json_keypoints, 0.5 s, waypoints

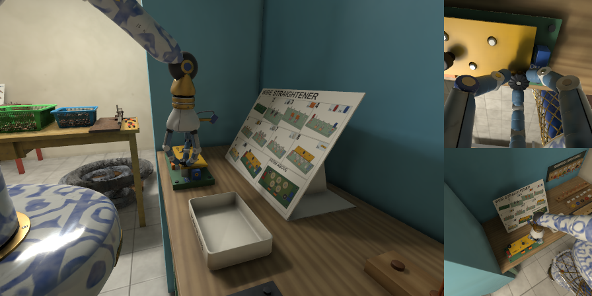R 373 318 70, -3 5 -100, -42 -91 -3, 24, tips 0 -19 146, 18 11 146, -17 10 146. Base. Camera 289 -264 280, 31 90 -29, 95 -32 1
{"arm": {"points": [376.4, 311.8, 189.9, 381.8, 337.9, 70.8, 363.5, 298.1, 69.3], "thumb": [0.0, -18.9, 146.4], "index": [17.8, 10.8, 146.3], "middle": [-17.4, 10.1, 146.3]}, "base": [0.0, 0.0, 0.000]}

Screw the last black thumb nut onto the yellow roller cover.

{"arm": {"points": [374.6, 312.1, 188.4, 383.7, 340.3, 69.4, 359.0, 296.8, 67.8], "thumb": [0.0, -21.8, 146.7], "index": [20.2, 12.0, 146.8], "middle": [-19.7, 11.7, 146.6]}, "base": [-0.1, -0.2, 0.000]}
